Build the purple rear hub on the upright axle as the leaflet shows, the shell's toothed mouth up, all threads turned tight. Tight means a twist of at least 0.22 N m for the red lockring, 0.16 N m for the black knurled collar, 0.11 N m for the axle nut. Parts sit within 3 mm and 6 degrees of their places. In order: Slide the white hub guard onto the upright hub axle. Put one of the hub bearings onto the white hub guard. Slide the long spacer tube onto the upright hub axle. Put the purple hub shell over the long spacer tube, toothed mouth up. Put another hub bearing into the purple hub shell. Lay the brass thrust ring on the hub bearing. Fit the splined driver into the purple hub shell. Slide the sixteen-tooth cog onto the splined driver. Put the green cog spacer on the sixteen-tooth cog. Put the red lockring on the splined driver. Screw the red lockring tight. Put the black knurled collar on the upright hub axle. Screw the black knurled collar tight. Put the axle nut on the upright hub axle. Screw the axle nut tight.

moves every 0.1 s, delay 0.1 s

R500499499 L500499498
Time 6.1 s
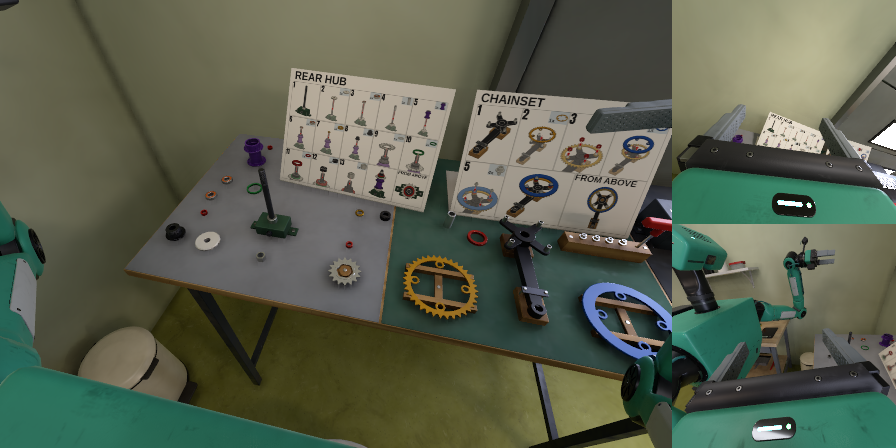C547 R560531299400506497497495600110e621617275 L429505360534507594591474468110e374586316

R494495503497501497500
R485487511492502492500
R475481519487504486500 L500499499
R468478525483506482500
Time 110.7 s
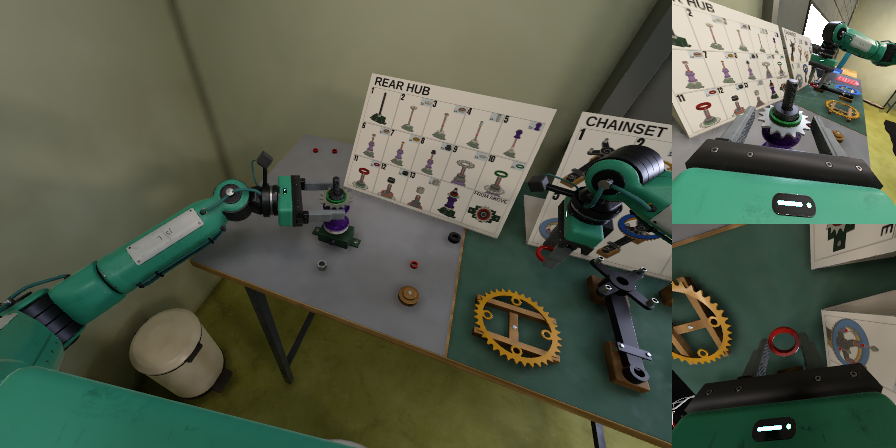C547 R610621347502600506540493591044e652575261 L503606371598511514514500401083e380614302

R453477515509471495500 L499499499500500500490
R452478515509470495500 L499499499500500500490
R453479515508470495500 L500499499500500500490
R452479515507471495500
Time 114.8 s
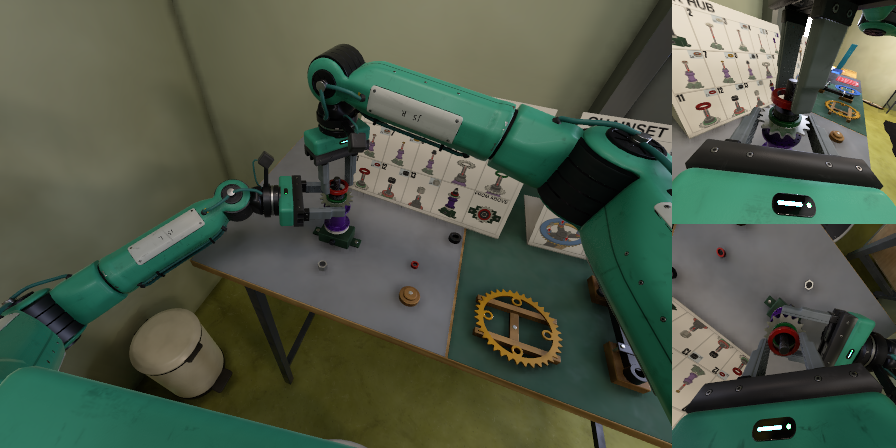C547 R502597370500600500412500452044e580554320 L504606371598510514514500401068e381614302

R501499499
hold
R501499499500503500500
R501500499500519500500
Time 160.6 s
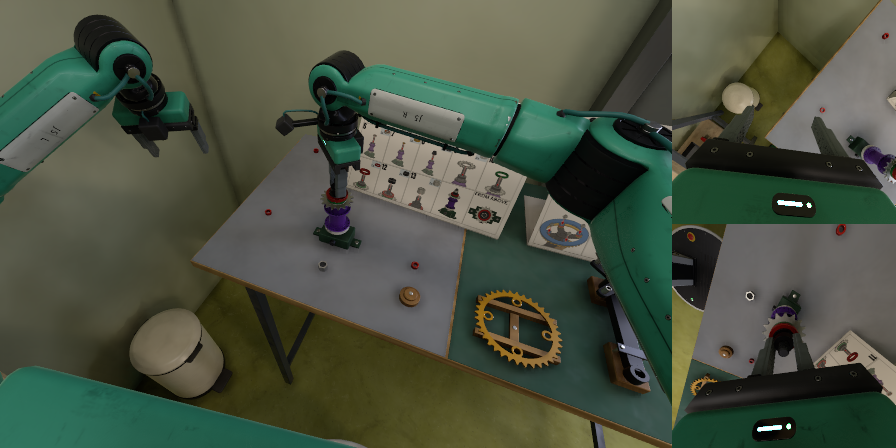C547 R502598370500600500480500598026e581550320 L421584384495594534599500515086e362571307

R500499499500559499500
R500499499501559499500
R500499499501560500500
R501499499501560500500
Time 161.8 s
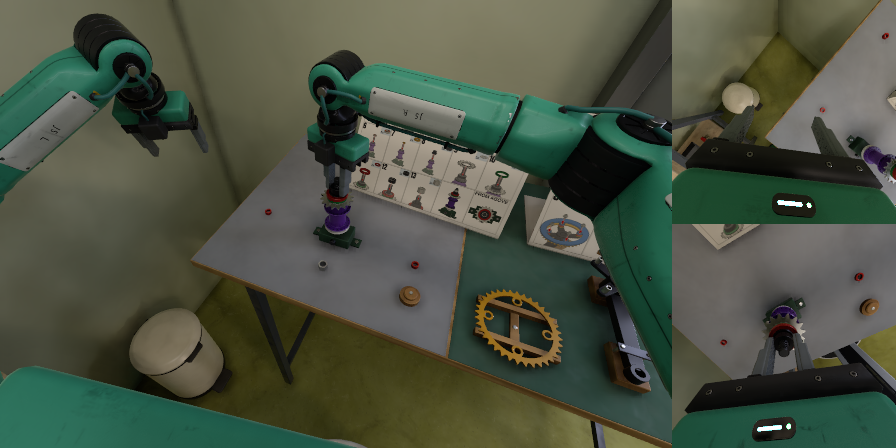C547 R502598370499600500567501425026e581549320 L421584384495594534599500515086e362571307

R502499499500555499500
R502499499500535499500
R502499499500514499500
hold
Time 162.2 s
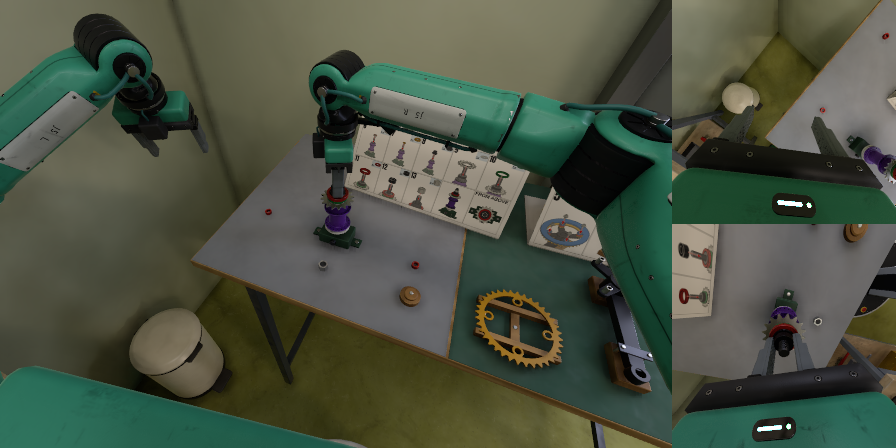C547 R502598370500600500500500400026e581548320 L421584384495594534599500515086e363571307

R502499499500500500500
R502499499500495500511
R502498499500475500500
R501498499500454500500
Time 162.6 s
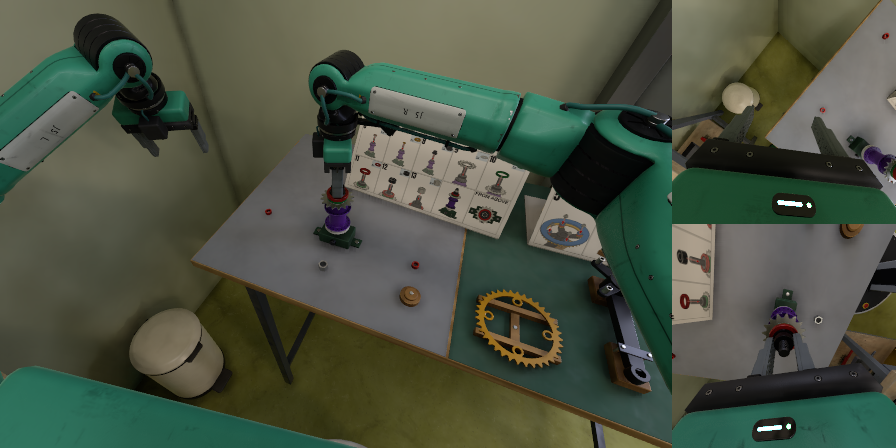C547 R502598370500600500500500400036e581548320 L421584384495594534599500515086e363571307

R500499498500443501500
R500499498500441501500
R501499498500440500500
R501499498500440500500
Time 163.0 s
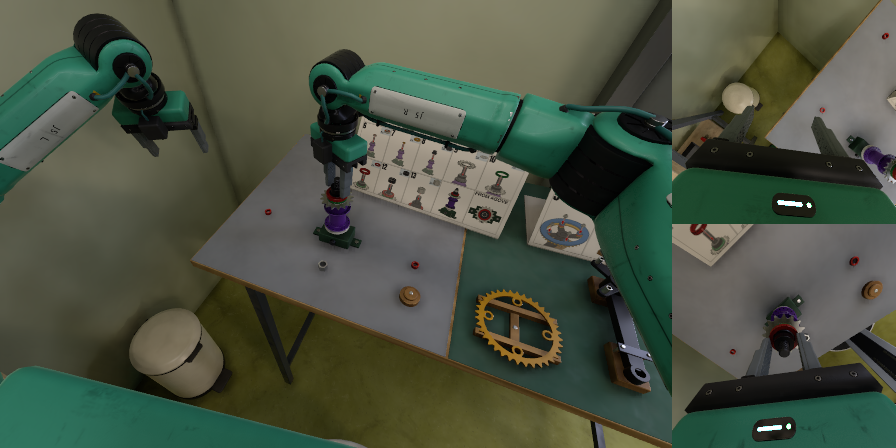C547 R502598370499600500569501427037e581549320 L421584384495594534599500515086e362571307

R500499499499441500500
R501499499499441501500
R501499498500441501500
R501499498500441501500
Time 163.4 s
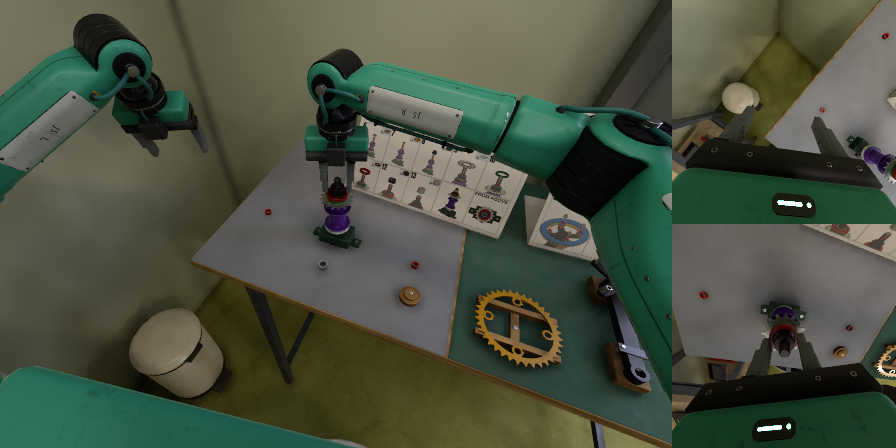C547 R502598370500600499600500506037e580549320 L421584384495594534599500515086e362571307

R501499499500441501500
R501499499500441501500
R501499499500441501500
R501499499500440500500
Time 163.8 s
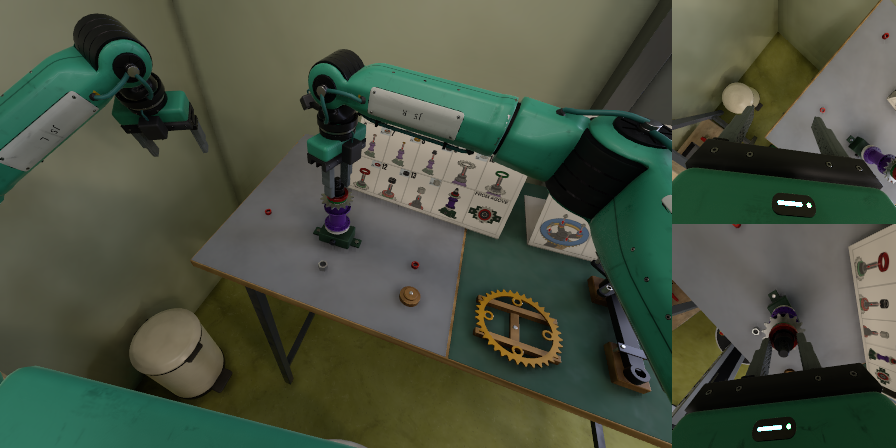C547 R502598370500600500560500580037e581550320 L421584384495594534599500515086e362571307

R501499499500440500500
R501499498500441501500
R501499498499441501500
R501499499499441501500
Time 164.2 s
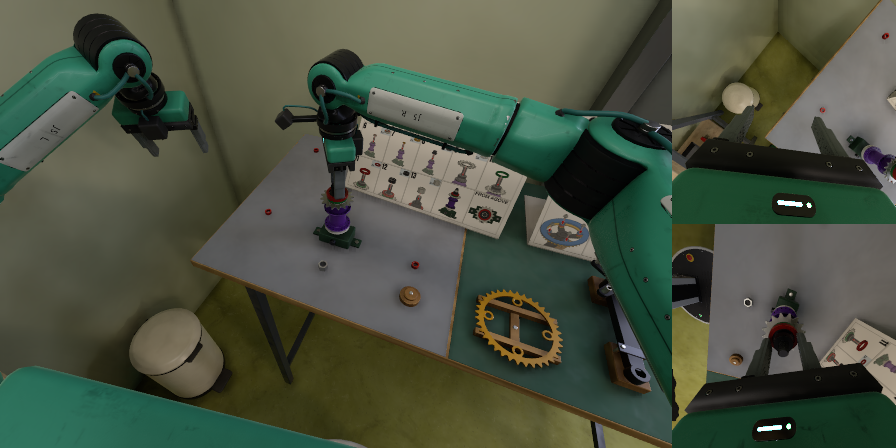C547 R502598370500600500476500597037e581550320 L421584384495594534599500515086e362571307

R500499499500441501500
R500499498500441501500
R501499498500441500500
R501499498500440500500
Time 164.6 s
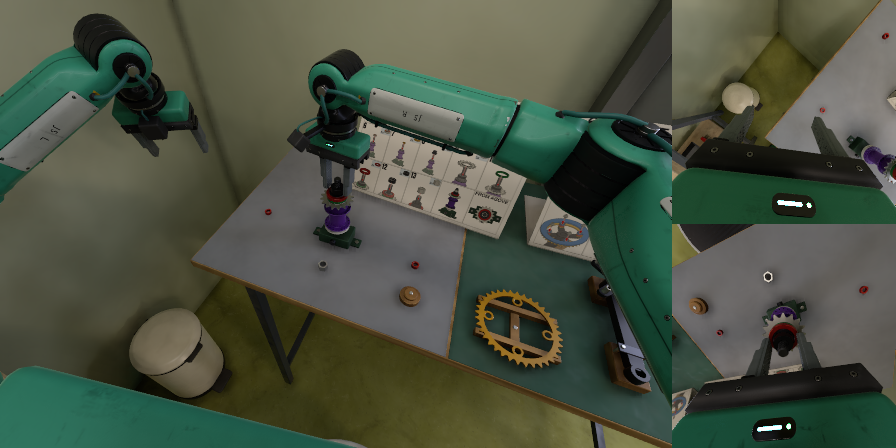C547 R502598370500600500411500545037e581551320 L421584384495594534599500515086e362571307

R501499499500441500500
R501499499500449501462
R501499499500489500500
R501499498500533500500
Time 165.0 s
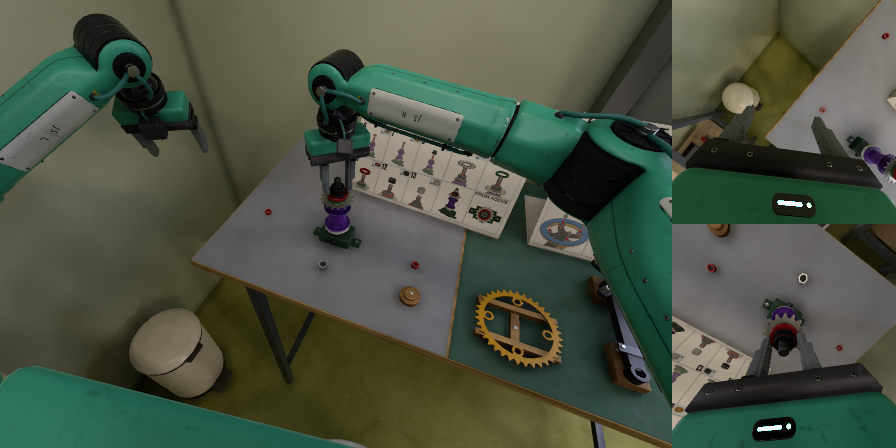C547 R502598370500600500407500464029e581551320 L421584384495594534599500515086e362571307

R501499498500555499500
R501499498500559499500
R501499498501559499500
R501499498501559499500
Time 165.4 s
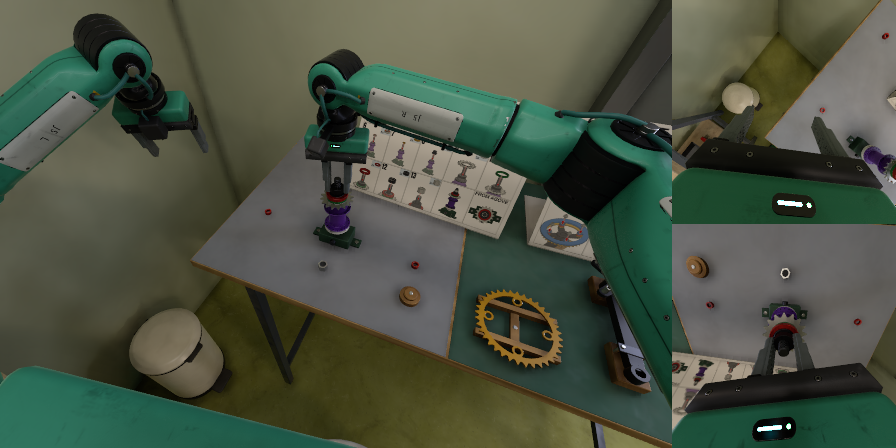C547 R502598370500600500404500527027e580551320 L421584384495594534599500515086e362571307

R501499498500560500500
R500499498500559500500
R500499498500559499500
R500499499500559499500
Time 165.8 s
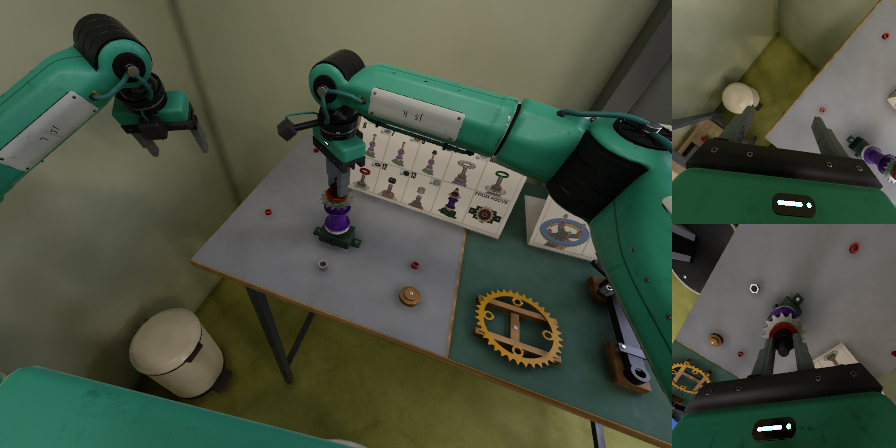C547 R502598370500600500458500591027e581550320 L421584384495594534599500515086e362571307

R500499499501560499500
R500499499501560499500
R500499499501560500500
R500499499501559500500
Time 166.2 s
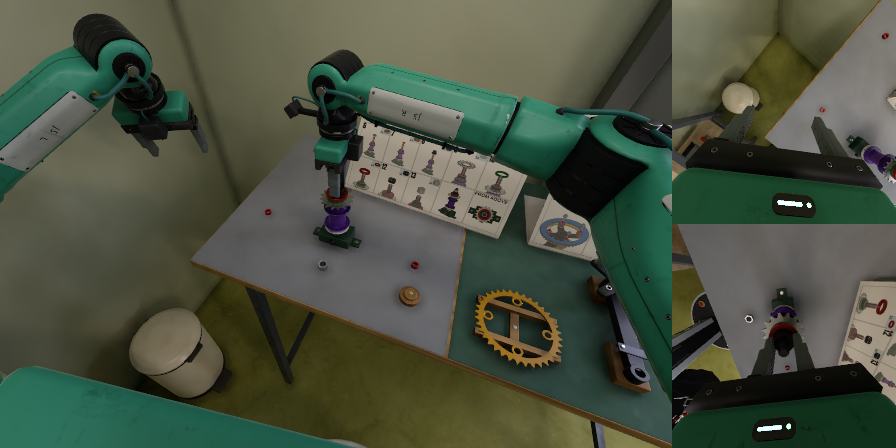C547 R502598370500600500543500590027e580549320 L421584384495594534599500515086e362571307

R500499499501559499500
R501499499501559499500
R501499499501560499500e497502501
R501499499501560499500
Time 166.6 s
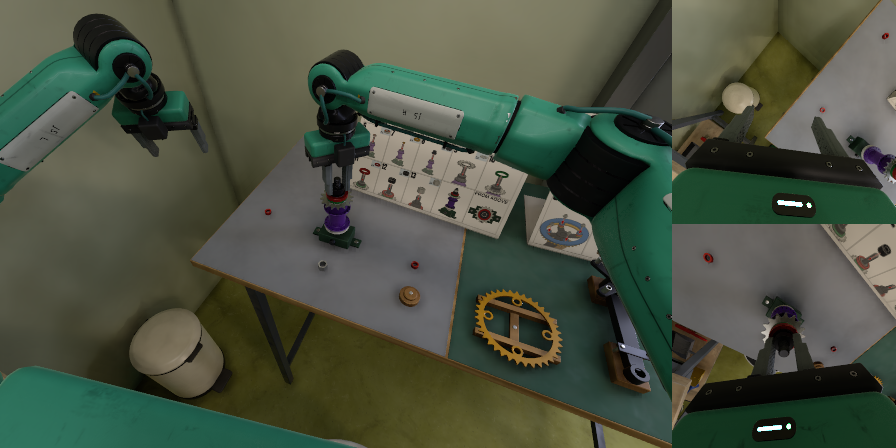C547 R502598370500600499597500526027e580549320 L421584384495594534599500515086e362571307

R501499500501559499500
R501499499501559499500
R501499499501559499500
R501499499500559499500
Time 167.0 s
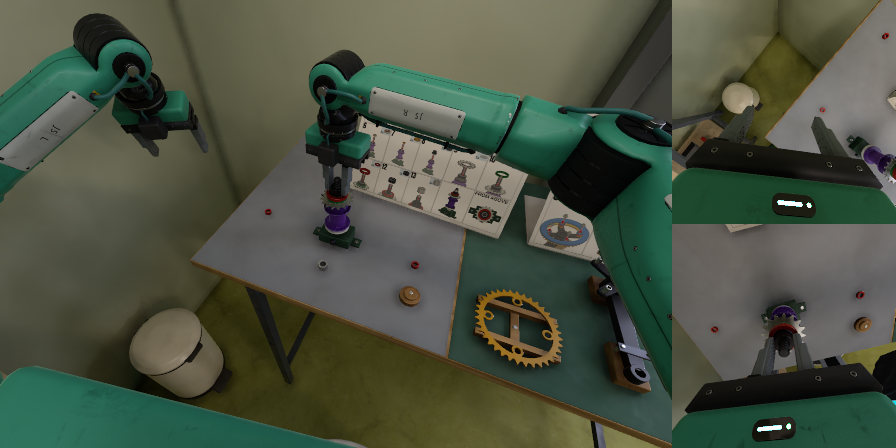C547 R502598370499600500581501442027e581549320 L421584384495594534599500515086e362571307

R501499499500560499500
R501499499500556499500
R501499499500535499500
R501499499500513499500
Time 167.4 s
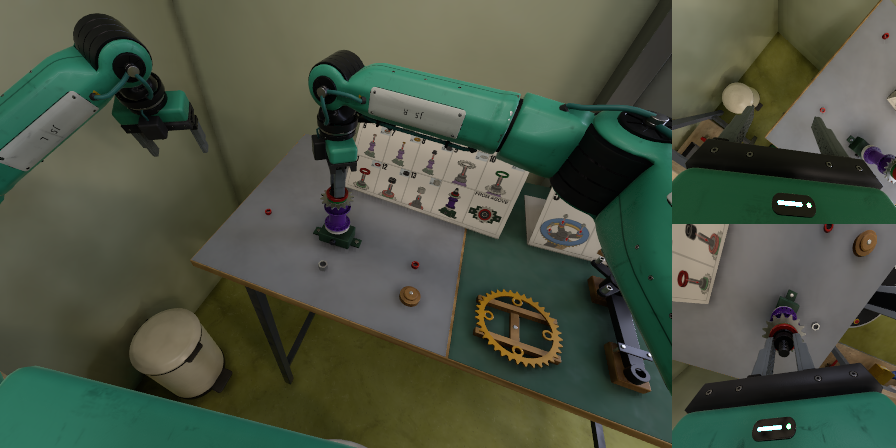C547 R502598370500600500510500400027e581548320 L421584384495594534599500515086e362571307

hold
hold
R501499499500476501510
R501499499499452501500
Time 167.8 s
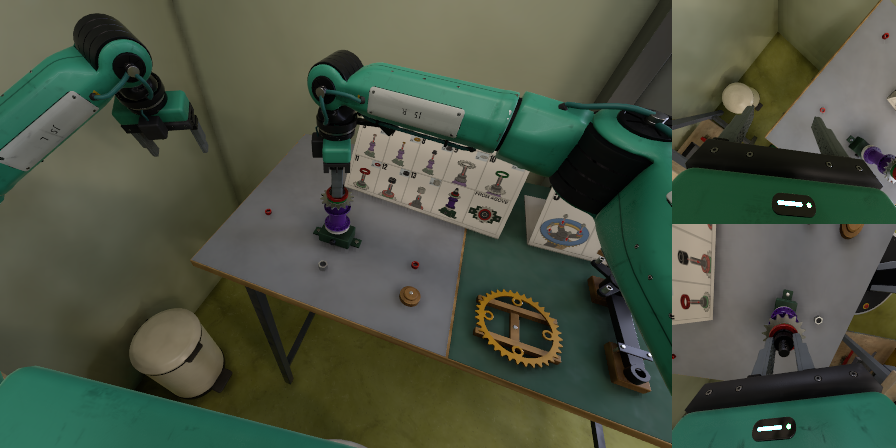C547 R502598370500600500498500400027e580548320 L421584384495594534599500515086e362571307

R502499499499442500500
R501499498500440500500
R501499498500440501500
R501499498500441501500
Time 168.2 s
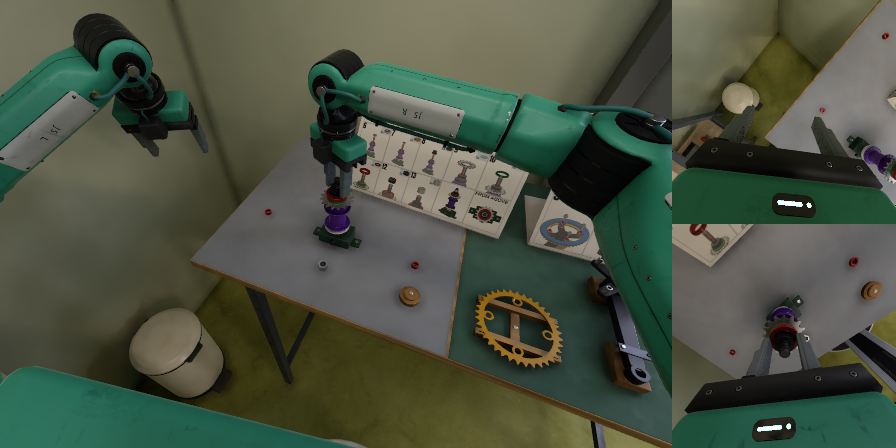C547 R502598370500600500569500428037e580548320 L421584384495594534599500515086e362571307

R501499498500441501500
R501499499500441501500
R501499499500441501500
R501499498500441501500
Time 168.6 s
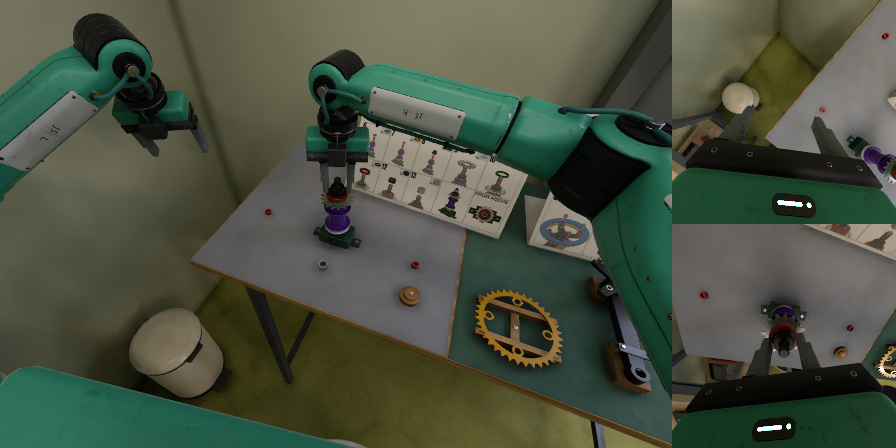C547 R502598370499600500600501506037e581549320 L421584384495594534599500515086e362571307

R501499498500440501500
R501499499500440500500
R500499499500441500500
R500499499500441501500
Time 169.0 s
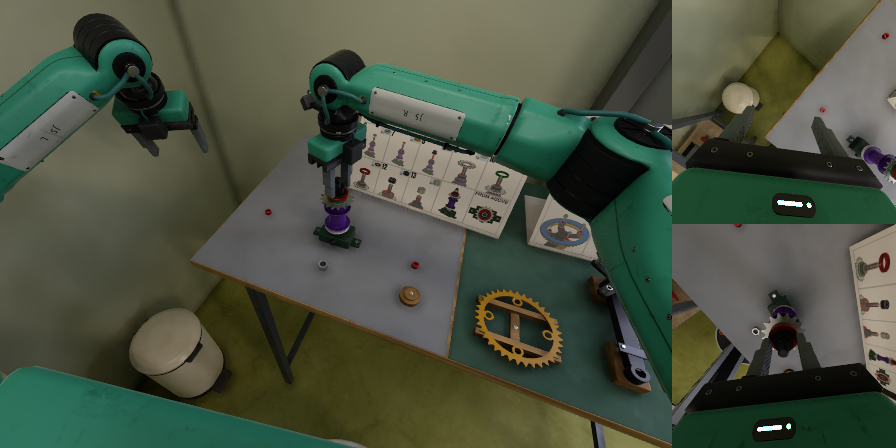C547 R502598370500600500559501581037e581550320 L421584384495594534599500515086e362571307

R501499499500441501500
R502499498500441501500
R501499498500441501500
R501499499499441501500
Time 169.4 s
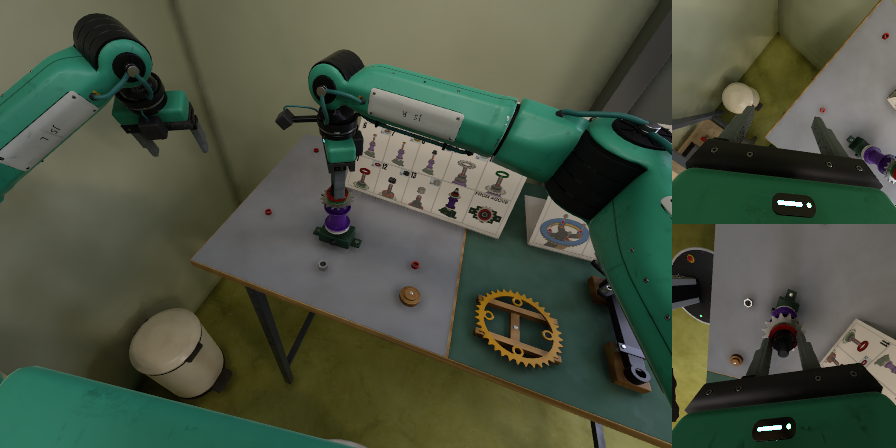C547 R502598370500600500476500597037e581551320 L421584384495594534599500515086e362571307

R500499499499440500500
R500499498500440501500
R501499498500441501500
R502499499500441501500
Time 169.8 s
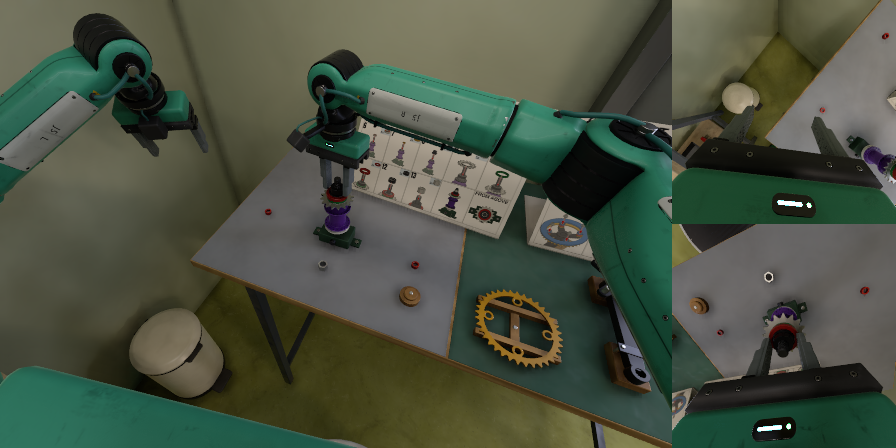C547 R502598370500600499410500544037e580551320 L421584384495594534599500515086e363571307

R501499499500441501500
R501499498500449501463
R501499498500489500500
R501499499500533499500
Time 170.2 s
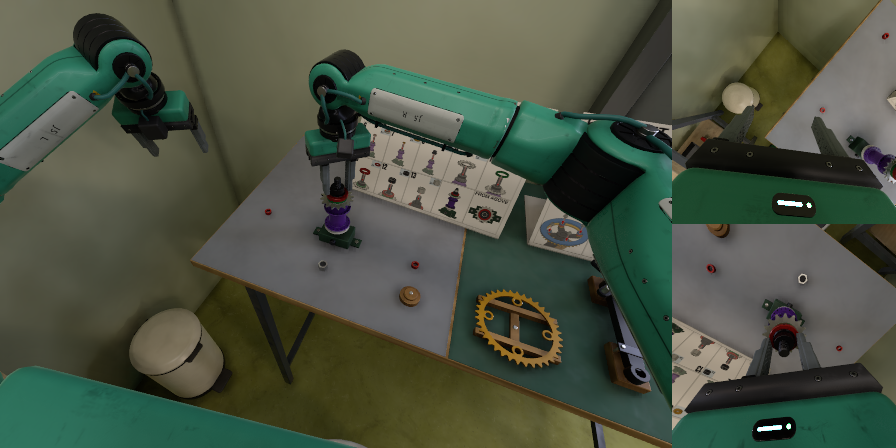C547 R502598370499600500407499464037e581551320 L421584384495594534599500515086e362571307

R500499499500555499500
R501499498501559499500
R501499498501559500500
R501499498500559499500
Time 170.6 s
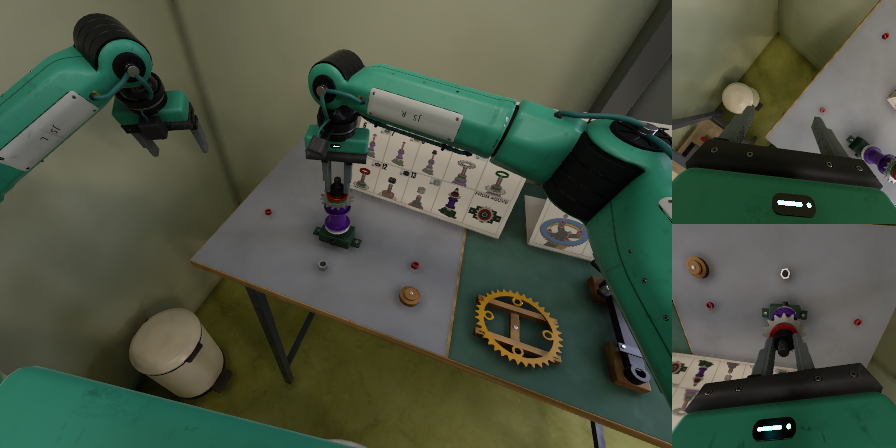C547 R502598370500600500404500527026e580551320 L421584384495594534599500515086e362571307

R501499498500560499500
R500499498501560499500
R500499498501559499500
R500499499500559499500
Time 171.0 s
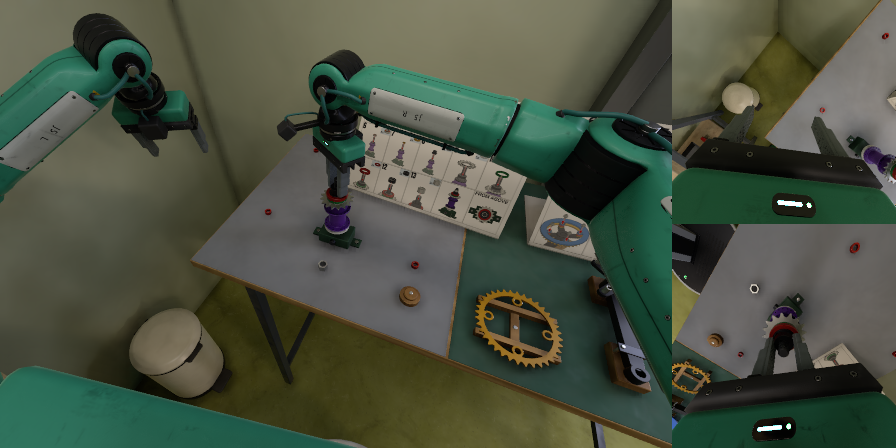C547 R502598370500600500459500591026e581550320 L421584384495594534599500515086e362571307

R500499499500559500500
R500499499500559500500
R500499499500560499500
R501499499501560499500
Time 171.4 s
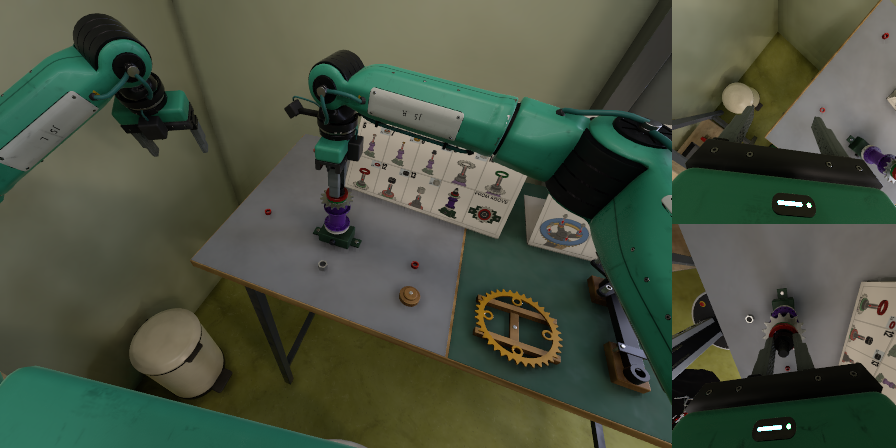C547 R502598370500600499543501590026e580550320 L421584384495594534599500515086e362571307

R501499499501559499500e497502501
R501499499501559499500
R501499499501559499500
R501499499501559499500
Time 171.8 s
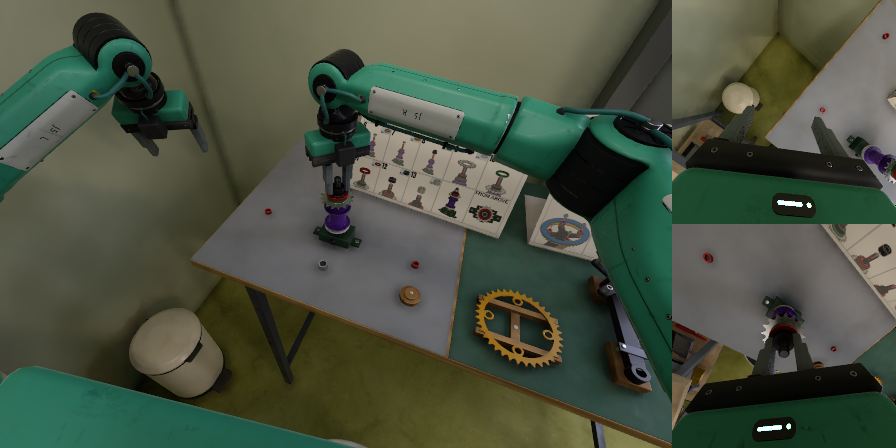C547 R502598370500600499597500525026e580549320 L421584384495594534599500515086e362571307

R501499499501560499500
R501499499500560499500
R501499499500559499500
R501499499500559498500
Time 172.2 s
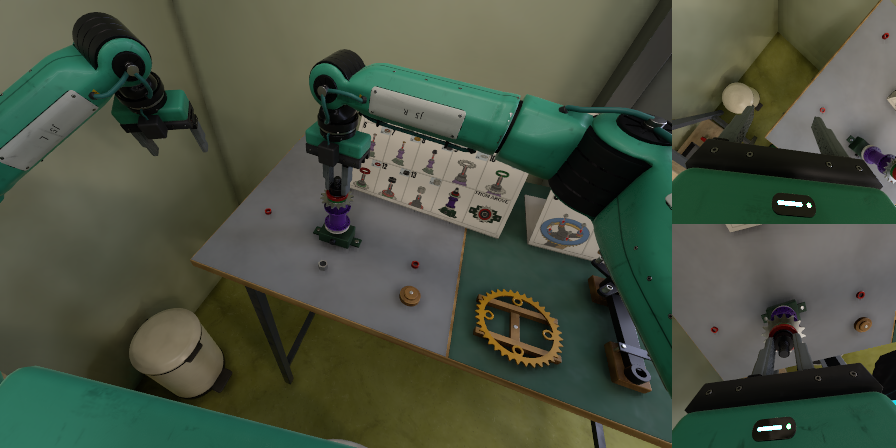C547 R502598370499600500581501442026e581549320 L421584384495594534599500515086e362571307

R501499499500560498500
R501499499500556499500
R501499499500535499500
R501499499500513499500
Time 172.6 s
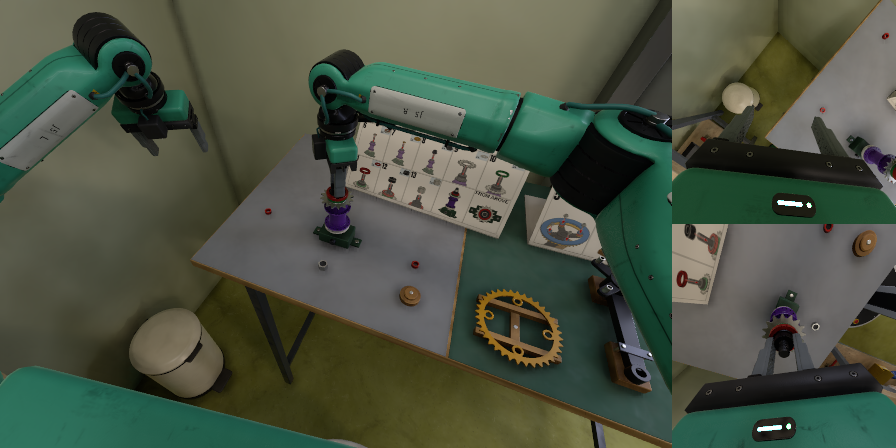C547 R502598370499600500510500400026e581548320 L421584384495594534599500515086e363571307

hold
hold
R501499499500476501511
R501499499499451501500
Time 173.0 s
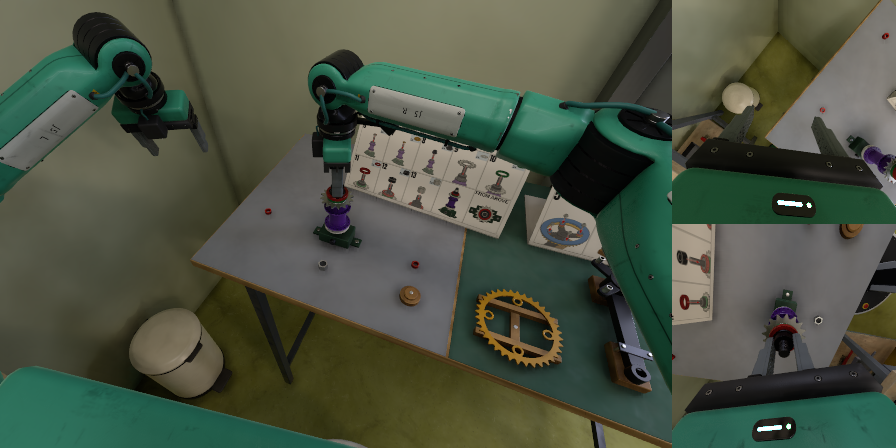C547 R502598370500600500498500400026e580547320 L421584384495594534599500515086e363571307

R501499498499441500500
R501499498500441500500
R501499498500441501500
R501499498500441501500
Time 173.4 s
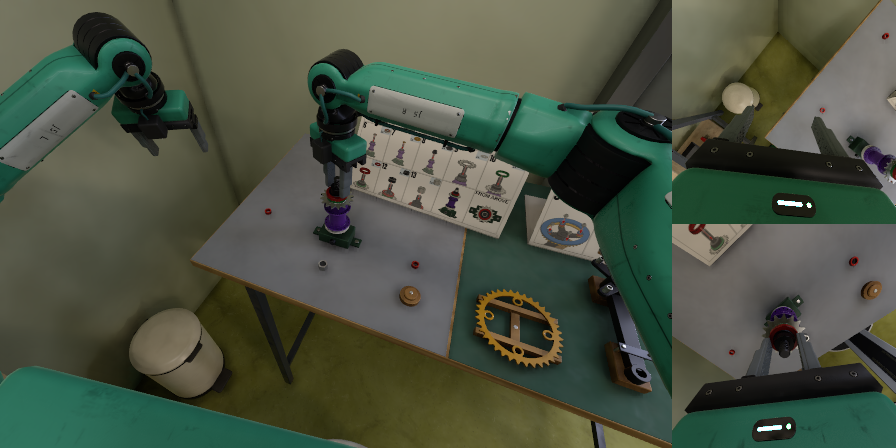C547 R502598370500600500569500427037e580548320 L421584384495594534599500515086e363571307

R501499498500441501500
R501499499500440501500
R501499499500440501500
R501499498500441501500
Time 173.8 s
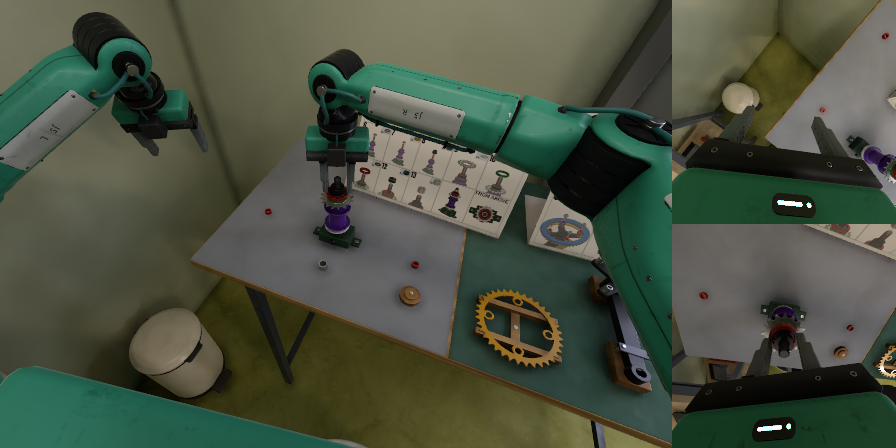C547 R502598370500600500600500506037e581549320 L421584384495594534599500515086e362571307

R501499498500441501500
R501499499500441501500
R501499499500441501500
R500499499500440500500
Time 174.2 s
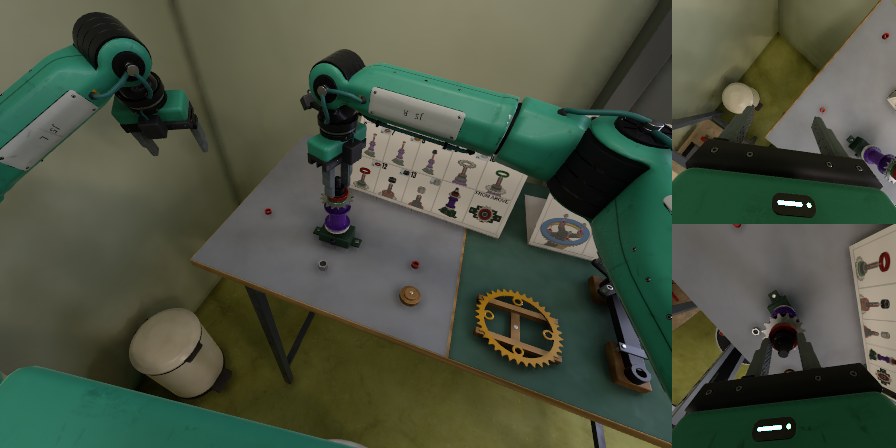C547 R502598370500600500560501580037e581550320 L421584384495594534599500515086e362571307

R500499499500440500500
R501499498500441501500
R501499498500441501500
R501499499500441501500
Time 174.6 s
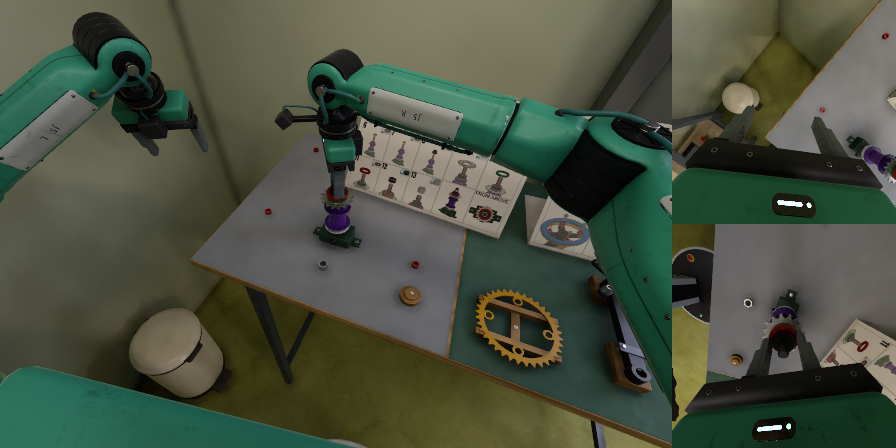C547 R502598370500600500476500597037e581550320 L421584384495594534599500515086e363571307

R501499499499441501500
R501499498499441500500
R501499498500441501500
R501499498500441501500
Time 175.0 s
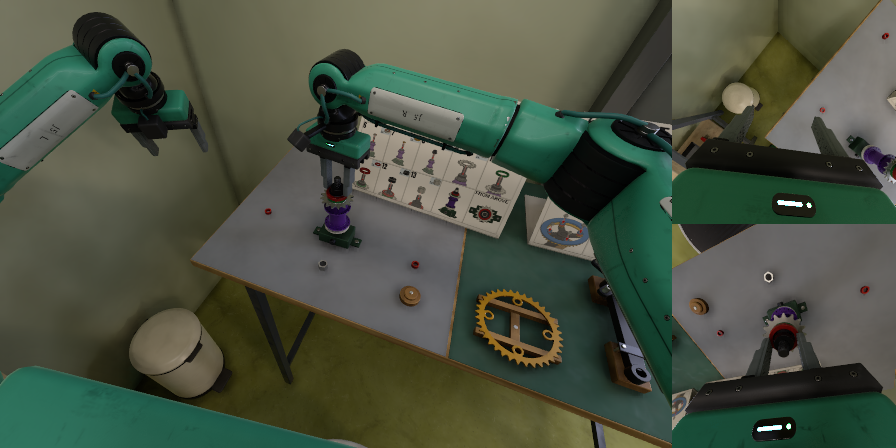C547 R502598370500600499411500545037e580551320 L421584384495594534599500515086e362571307

R501499499500441501500
R500499499500448500463
R501499499500489500500
R501499498500533500500
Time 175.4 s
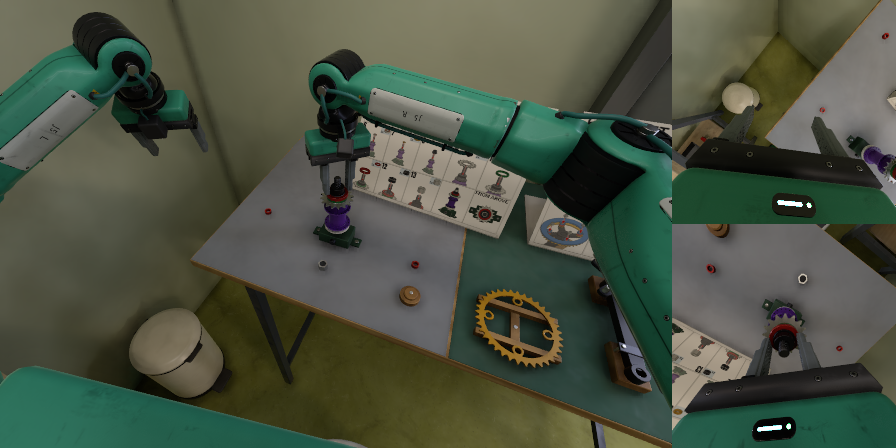C547 R502598370500600500407500464036e580551320 L421584384495594534599500515086e362571307

R501499498500555499500
R501499498500559499500
R501499498501559499500
R501499498501559499500
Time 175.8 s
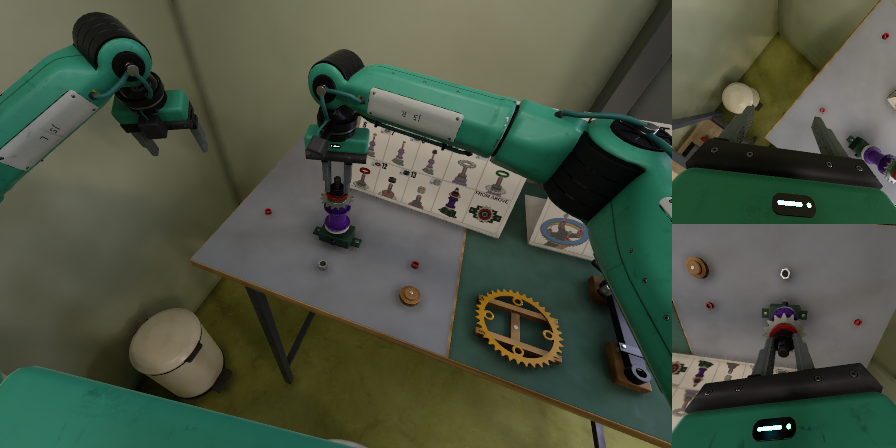C547 R502598370500600499404500527026e580551320 L421584384495594534599500515086e362571307

R501499498500560499500
R501499498500559499500
R500499498500559499500
R500498498500559499500
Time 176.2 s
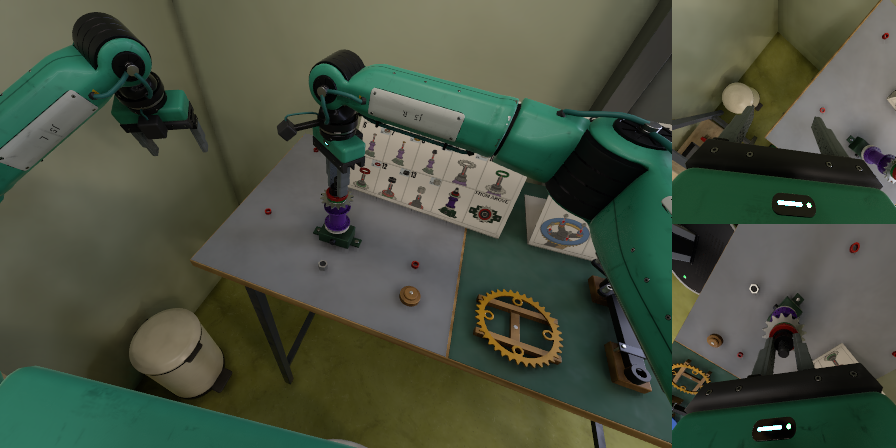C547 R502598370500600500458500591026e581550320 L421584384495594534599500515086e362571307

R500498499500559500500
R500499499500560500500
R501499499501560499500
R501499499500559499500e497503501
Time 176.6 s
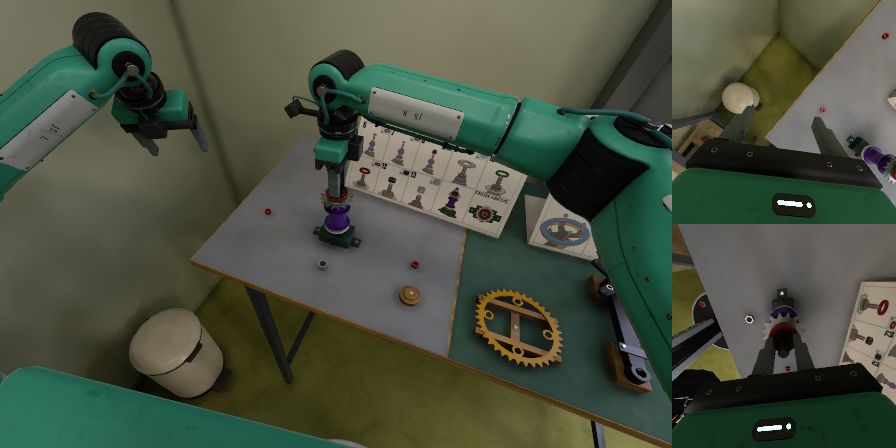C547 R502598370500600499543501590026e580550320 L421584384495594534599500515086e362571307

R501499499500559499500
R501499499501559499500
R501499499501559499500
R501499499501560499500
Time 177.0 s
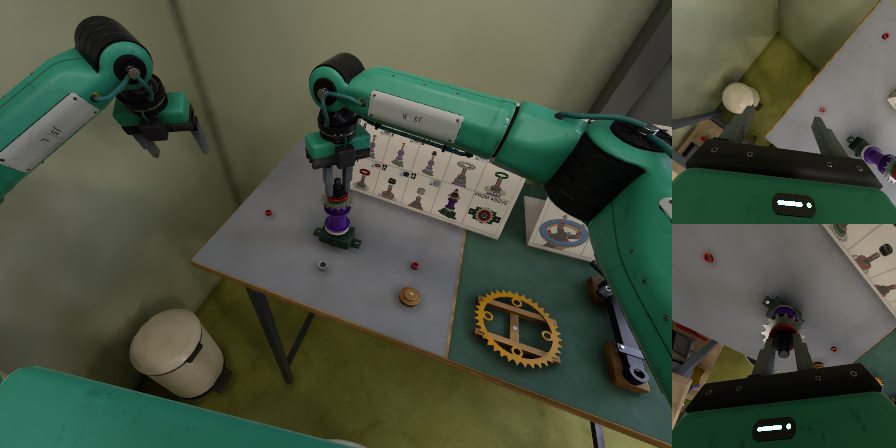C547 R502599370499600499597501525026e581551320 L421585384495594534599500515086e362571307

R501499499500559498500
R501499499500559498500
R501499499500559499500
R501499499500559499500
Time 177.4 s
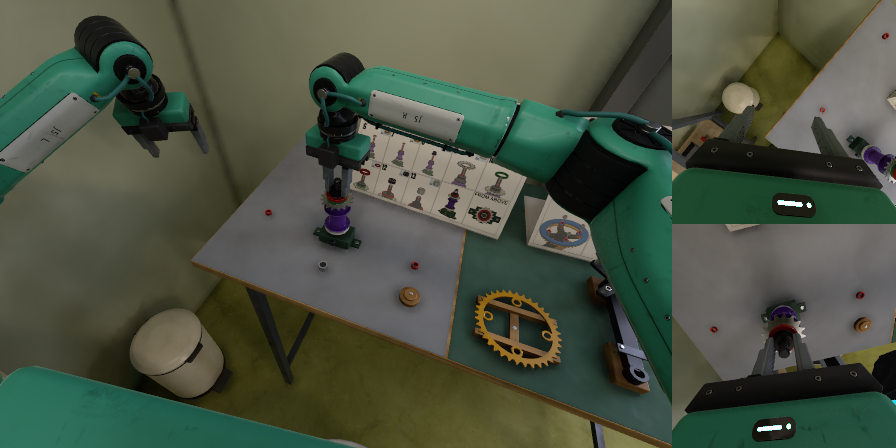C547 R502599370499600500582500442026e581550320 L421585384495594534599500515086e362571307

R501499499500554499500
R501499499500546499500
R501499499500528499500
hold
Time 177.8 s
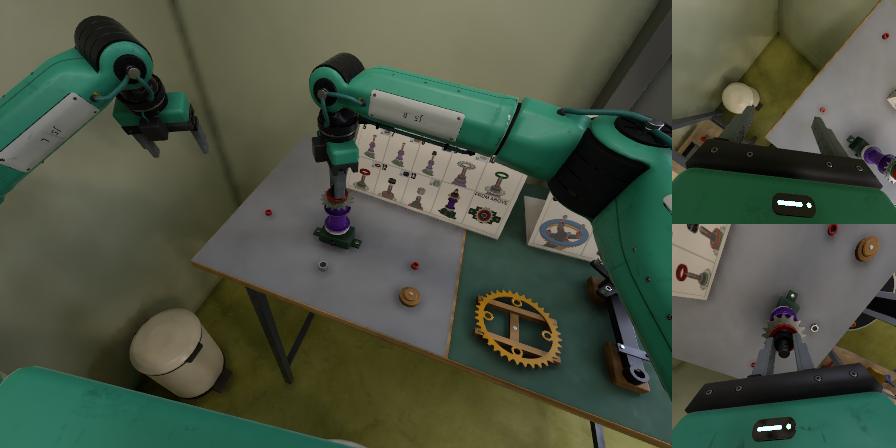C547 R502599370499600500517500401026e581549320 L421585384495594534599500515086e362571307

R501499499500502500500
hold
hold
R501499499500477500511
